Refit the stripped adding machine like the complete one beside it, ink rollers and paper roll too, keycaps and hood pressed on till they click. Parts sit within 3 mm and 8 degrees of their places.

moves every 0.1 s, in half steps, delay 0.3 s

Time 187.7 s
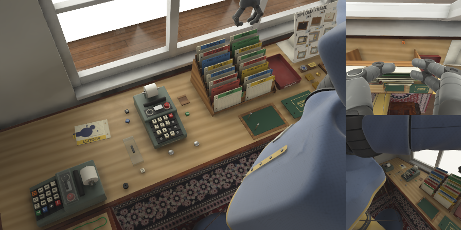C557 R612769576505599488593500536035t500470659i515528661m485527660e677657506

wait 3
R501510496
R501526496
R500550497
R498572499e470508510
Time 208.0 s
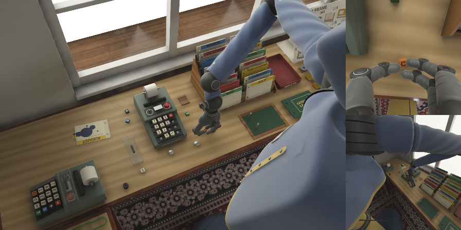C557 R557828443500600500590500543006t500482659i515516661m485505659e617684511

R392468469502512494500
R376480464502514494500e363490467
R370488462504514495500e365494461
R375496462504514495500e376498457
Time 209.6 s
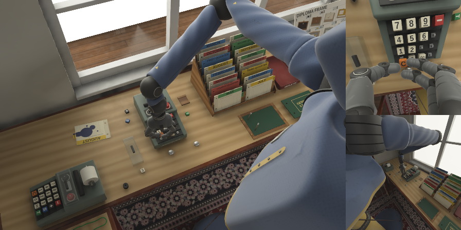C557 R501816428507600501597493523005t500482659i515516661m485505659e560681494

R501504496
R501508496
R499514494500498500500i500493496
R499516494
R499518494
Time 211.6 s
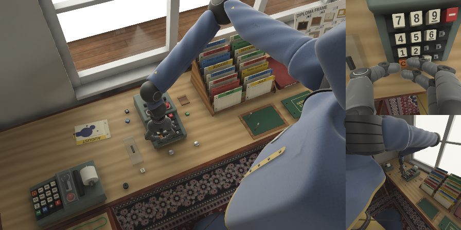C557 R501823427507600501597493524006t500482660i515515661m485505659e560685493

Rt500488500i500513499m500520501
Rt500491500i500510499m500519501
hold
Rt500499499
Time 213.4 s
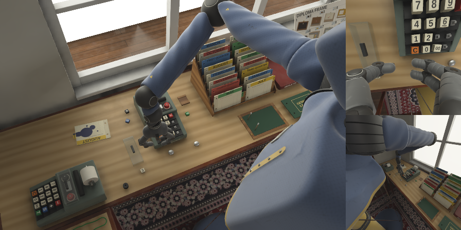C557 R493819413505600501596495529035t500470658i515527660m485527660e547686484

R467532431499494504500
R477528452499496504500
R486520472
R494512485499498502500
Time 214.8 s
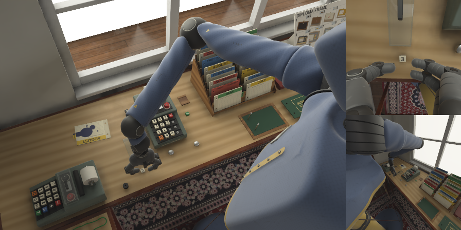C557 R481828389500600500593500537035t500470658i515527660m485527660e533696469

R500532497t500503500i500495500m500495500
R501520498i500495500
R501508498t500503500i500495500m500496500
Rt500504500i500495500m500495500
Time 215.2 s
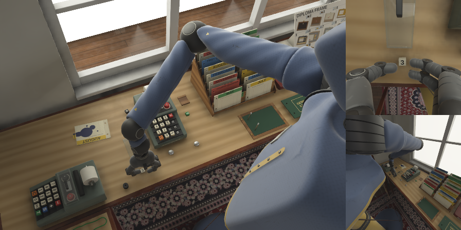C557 R481836389500600500593500537022t500476658i515521660m485521660e534700468

Rt500504500i500495500
Rt500504500i500495500m500496500
Rt500504500i500495500m500495500
Rt500499500i500499500
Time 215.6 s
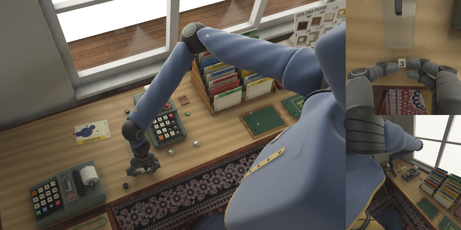C557 R481836389500600500593500537014t500479659i515515660m485516660e534701468

Ri500500499m500495500
Rm500495500
hold
Rt500503499i500498500m500501500
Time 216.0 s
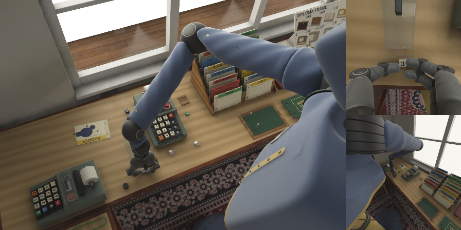C557 R481836389500600500593500537010t500480659i515514660m485511660e534701468

Rt500505500i500497500m500498500
Rt500503500i500499500
Rt500502499i500498499m500499500
Rt500504497i500496497m500498498
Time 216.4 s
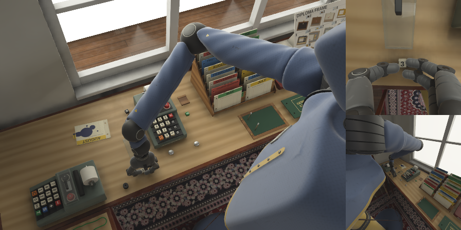C557 R481836389500600500593500537008t500481659i515514661m485509660e534701468

R500492497
R501480498t500505498i500494497m500498499
R502464501e497468510
R505454504e499460517
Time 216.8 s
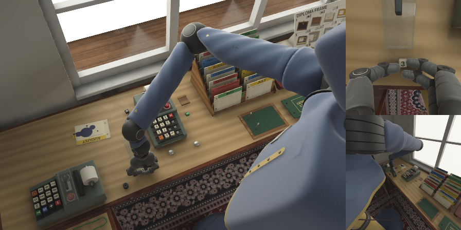C557 R481836389500600500593500537007t500482659i515515661m485506658e534700468

R511448516
R521448532
R536452555499502502500
R551460578499502504500
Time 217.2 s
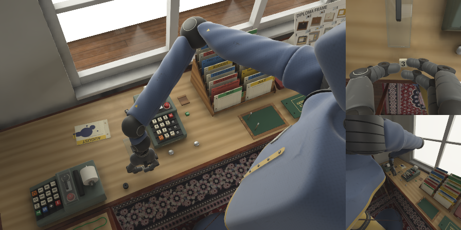C557 R482826391500600500593500537006t500482659i515515661m485505658e534694471

R562466596499502504500
R568470605498502503500e611456586
R571476611498504503500e620458580
R571484608
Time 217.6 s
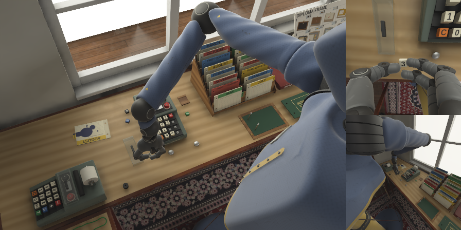C557 R492817406497600499593503536006t500482659i515515661m485505658e550686486

R564490597499502502500
R553498584499502502500
R541508562499502502500
R528516539
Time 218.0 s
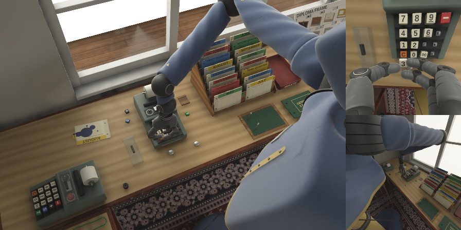C557 R506813430494600498594506534006t500482659i515515661m485505658e575679502

R514518518502500501500
R505516506e512500504
R500510500e503496502
hold
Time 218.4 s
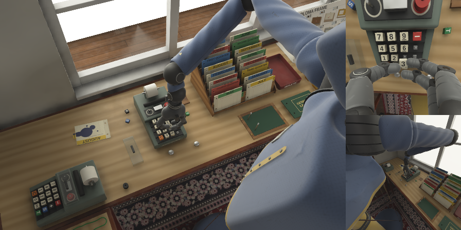C557 R513815440493600497594507534006t500482659i515515661m485505658e587679506

hold
hold
hold
hold
hold
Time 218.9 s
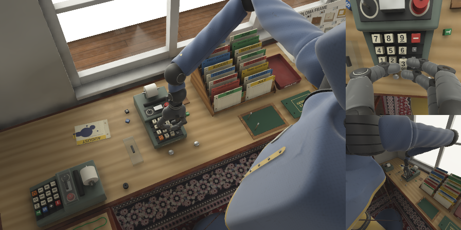C557 R513817440493600498594507534006t500482659i515515661m485505658e587679506

R500502497500502500500
R500506497
R500510497500502500500
R500512497500504500500
R498512499
R498512499
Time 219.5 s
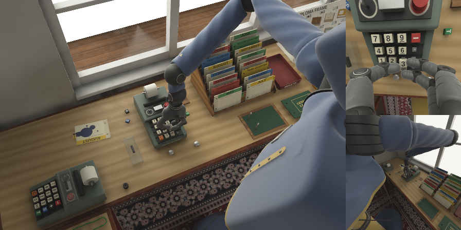C557 R513818440493600498594507532006t500482659i515515661m485505658e587680506

R500512497
R502510497
R502506497
R501504498
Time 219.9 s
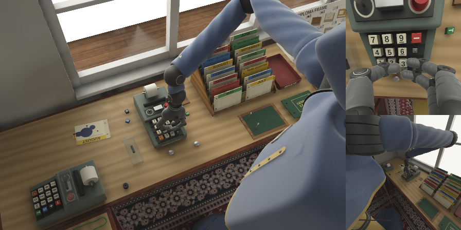C557 R512820440493600498595507531006t500482659i515515661m485505658e586682506

hold
hold
hold
hold
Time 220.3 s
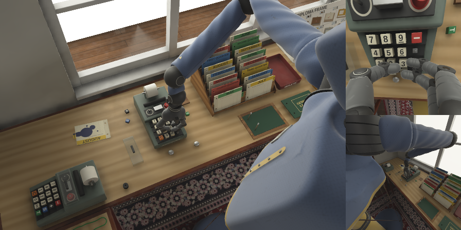C557 R512821440493600498595507531006t500482659i515515661m485505658e587682506

hold
Rt500502499i500496498
Rt500501500i500499500
Rt500498500i500502500m500502500
Rt500497500i500503500m500503500
Rt500495500i500505500m500507501
Rt500488500i500512499m500519501
Rt500491500i500510499m500519501
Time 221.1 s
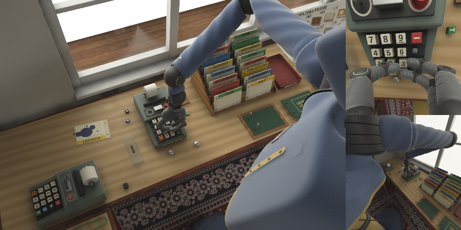C557 R512821440493600498595507531010t500480659i515517661m485507658e587682506

Rm500514501
Rt500499499
hold
hold
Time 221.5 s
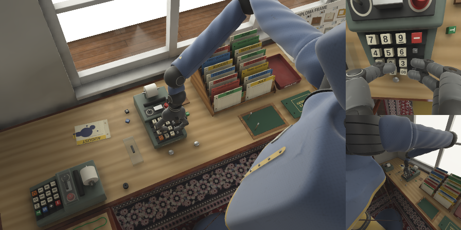C557 R512821440493600498595507531033t500470659i515527660m485525660e587682506

Rm500501500
R502494497
R504480498500504500500
R514466501500512500500
R528456506501524498500
R546456515501542498500
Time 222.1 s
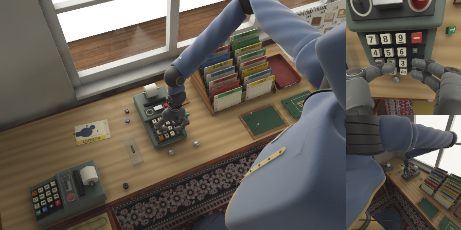C557 R513820440493600498595507531035t500470658i515528660m485528660e587681506

R559468528501562496500e562476521
R568486543499578494500e572484518
R566500556499590494500e581494517
R557514570498594493500e583502514
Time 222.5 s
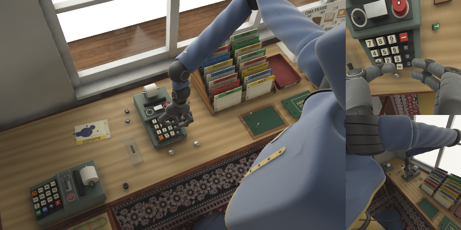C557 R522811444494600500600506501035t500470658i515528660m485528660e597677509

R540528579498592493500e571508509
R523540578498584496500e552514502
R510554569500568497500
R504560551498548499500
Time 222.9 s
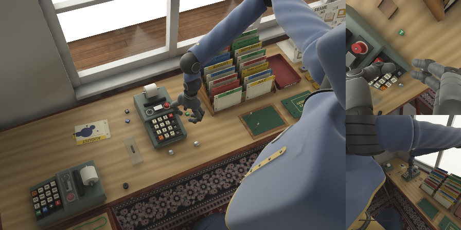C557 R534813458498600501579502439035t500470658i515528660m485528660e613678512

R501562531500528500500
R499552514500514500500
R500538503
R498520499
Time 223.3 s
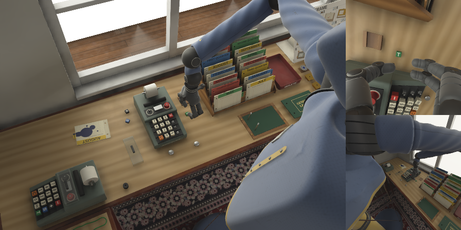C557 R535823470500600499551499414035t500470658i515528660m485528660e617684511

hold
R501502496
hold
hold
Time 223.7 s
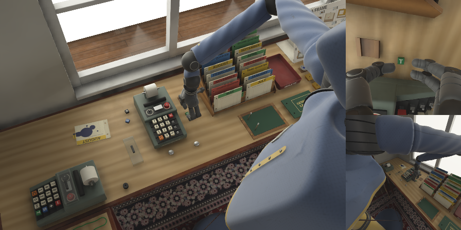C557 R535830471500600499548499412035t500470658i515528660m485528660e617687511

hold
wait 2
R497514500t500505500i500495500m500495500
R493526502
R494530501t500505500i500495500m500495500e487506497
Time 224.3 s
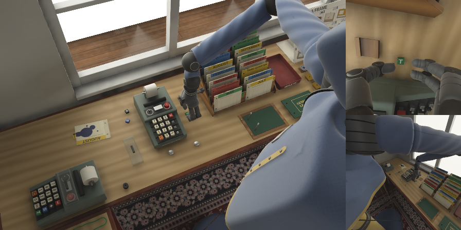C557 R535830471500600500548500412035t500470658i515528660m485528660e617687511

R497524500i500495500m500495500e491504498
R500514500t500502500i500495500m500495500
Rt500502500i500495500m500495500
R501500498502500501500t500503500i500495500m500495500
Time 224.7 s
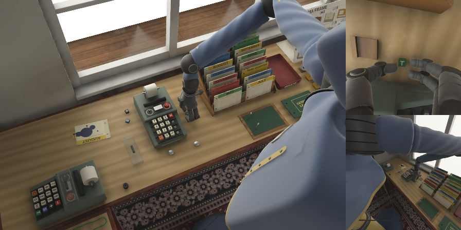C557 R534836472500600499548499413024t500476658i515522660m485522660e614689510

Rt500504500i500495500m500495500
Rt500504500i500495500m500495500
R500500497t500504500i500495500m500495500
Rt500499500i500499500m500495500
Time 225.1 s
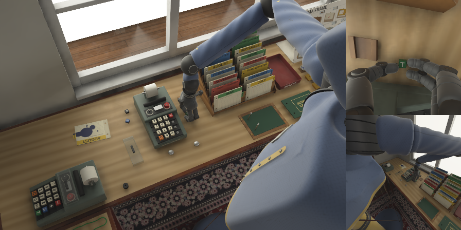C557 R534837472500600500549500413015t500479659i515516660m485516660e614689510

Ri500500499m500495500
Rm500495500
Rt500503499i500498499m500500499
Rt500506498i500496499m500500499
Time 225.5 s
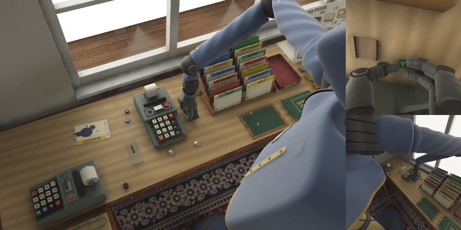C557 R534836472500600500548500413010t500480659i515514660m485510660e614689510

Rm500500499
hold
Ri500495498
R500498497
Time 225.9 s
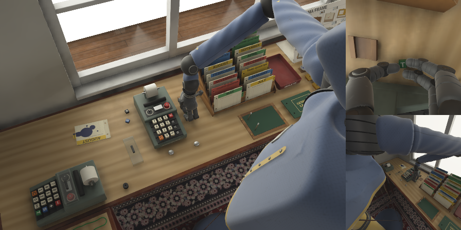C557 R534836472500600500549500413008t500481659i515515660m485509659e614689510

R500484497
R501468496500498500500
R503448492500494500500
R507434485501488498500
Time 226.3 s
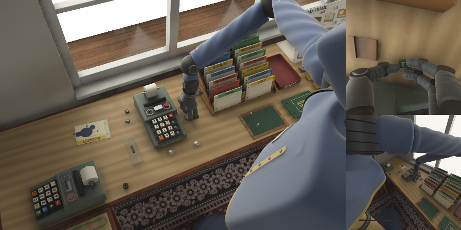C557 R534835472500600500548500413008t500481659i515515661m485508659e615689510

R511434466503472500500
R512442449502456501500
R512454429502436501500e489470504
R504464417503420502500e469474501
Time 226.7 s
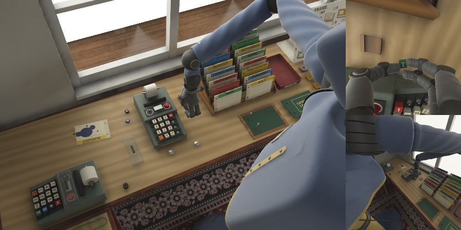C557 R535823469499600501558501418008t500481659i515515661m485508659e617682512

R489476410502410504500e455488496
R470484411502406504500e441496492
R457494421502410504500e433494491
R448504437499420504500
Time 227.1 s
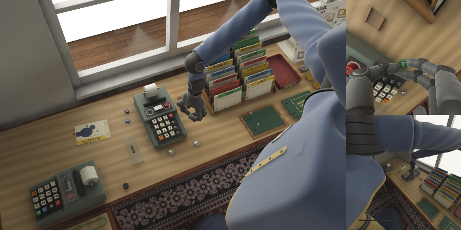C557 R535814450496600501595504469008t500481659i515515661m485508659e611678512

R454514454498440503500
R465520470499458502500
R479522481500476503500i500494497
R490520490499490502500
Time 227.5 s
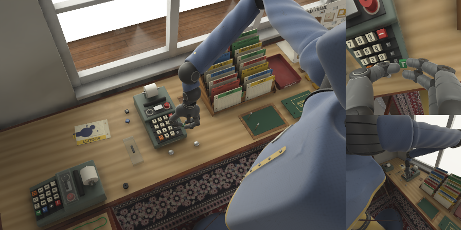C557 R526815439494600499598506517008t500481659i515515661m485508659e597679509

hold
R500504497500500500500
hold
hold
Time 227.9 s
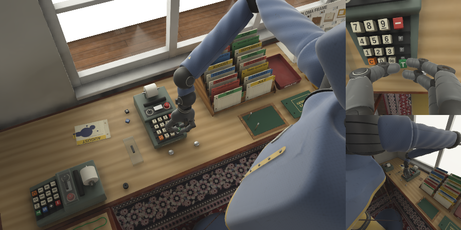C557 R523819437493600498596507528008t500481659i515515661m485508659e593682508

hold
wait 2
R498502499
R498504499
R498508499500498500500
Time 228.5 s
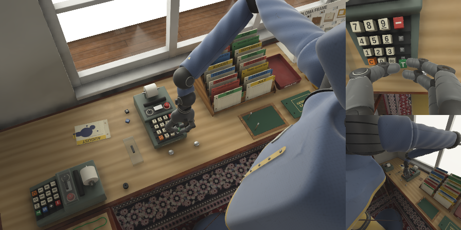C557 R523819437493600498596507528008t500481659i515515661m485508659e593682508

R498510499
R498512499
R500512497
R501510498
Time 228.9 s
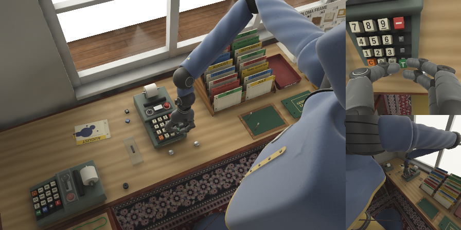C557 R522820437493600498595507529008t500481659i515515661m485508659e593683507

R501508498
R501506498
Rt500503499i500493496
R500502497
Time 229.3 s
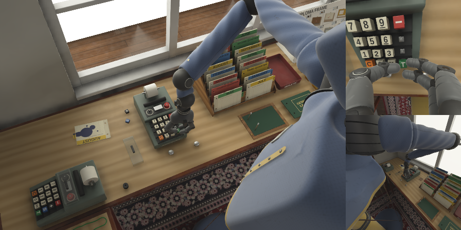C557 R522822437493600498595507529008t500481659i515515661m485508659e593684507

hold
hold
hold
hold
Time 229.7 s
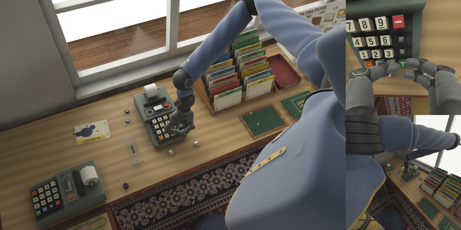C557 R522822437493600498595507529008t500481660i515514660m485508659e592684507

Rt500502499i500497499
Rt500500499i500499500
Rt500498500i500502500m500502500
Rt500497500i500503500m500503500
Rt500495500i500505500m500507500
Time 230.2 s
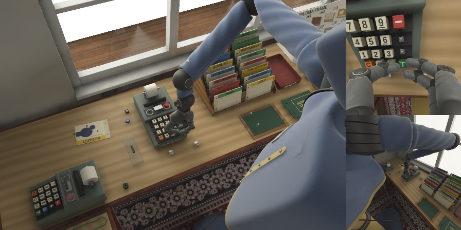C557 R522822437493600498595507529008t500481660i515514660m485508659e592684507

Rt500489500i500513500m500517501
Rt500492500i500511500m500516501
Rt500496499
hold
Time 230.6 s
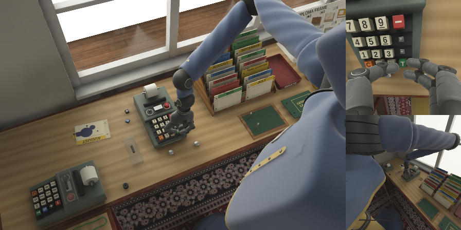C557 R522822437493600498595507529017t500476659i515518660m485513659e592684507

Rm500502500
hold
hold
R501496498
